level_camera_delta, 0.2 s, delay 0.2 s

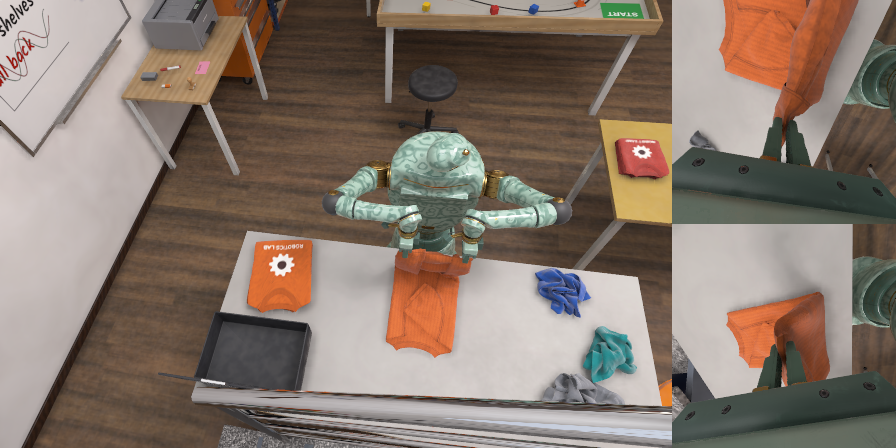R 135 1493 786, -3 98 -18, 18 19 97, 8. L 355 1484 749, -3 98 -18, 17 18 97, 8. Base. Camera 1766, -8 85 53, 100 9 0

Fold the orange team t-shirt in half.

R500500500500500500499 L500500500500500500497 B539498500
